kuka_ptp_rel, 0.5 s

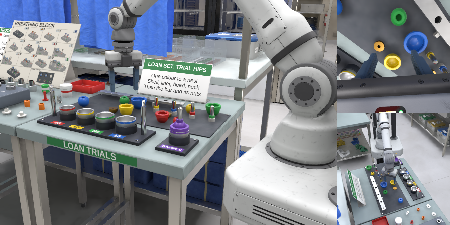R joints 1 36 89 0 55 29, 650 -11 85, 0 0 -100, -51 -86 0, 67. Torso joints 421. Camera -105 752 359, 57 -76 -32, -80 -60 2

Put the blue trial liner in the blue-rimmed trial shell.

PTP_REL {A1 4.22, A2 -0.04, A3 4.16, A4 0.02, A5 -4.13, A6 -4.23}
GRIP(67.7)
